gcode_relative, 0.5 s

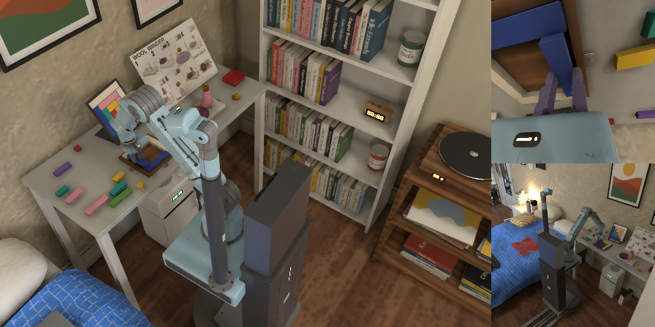R 545 -64 44, -7 0 -100, 7 100 0, 24. Base. Camera -537 758 1393, 37 -57 -73, -84 -54 -1

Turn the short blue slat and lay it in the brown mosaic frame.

G91 G1 X1.2 Y0.0 Z-13.1 A-0.4 B-4.2 C0.0 S0.2
